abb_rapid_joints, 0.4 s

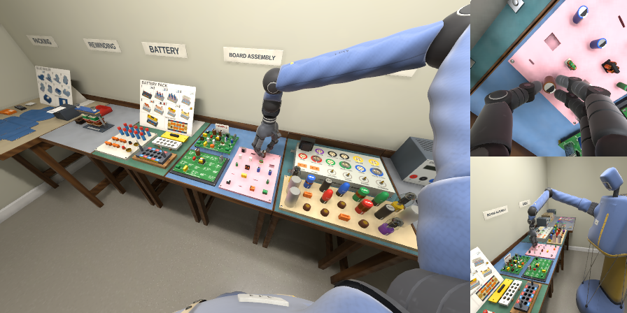R joints 115 39 -124 108 -68 13 47, 746 -247 873, 0 0 -100, -31 95 0, 23, tips 0 -24 177, 15 22 178, -15 22 178. Torso joints 603. Base. Head -7 43. Camera 139 -16 1423, 72 -9 -69, -12 -99 0
MoveAbsJ [114.8,38.8,-123.6,107.6,-68.1,12.9,47.4], vmax, fine, tool0;
g_MoveTo 23.5;
Set_thumb [0.0,-23.7,176.5];
Set_index [15.2,22.3,178.2];
Set_middle [-15.2,22.2,178.2];
Set_torso [602.5];
Set_base [0.0,0.0,0.0];
Set_head [-7.1,42.9];

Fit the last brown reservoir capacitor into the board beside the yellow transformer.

MoveAbsJ [114.8,38.9,-123.6,107.7,-68.1,12.8,47.4], vmax, fine, tool0;
g_MoveTo 1.8;
Set_thumb [0.0,-19.0,176.6];
Set_index [15.2,17.5,178.0];
Set_middle [-15.2,16.0,178.2];
Set_head [-7.0,43.0];
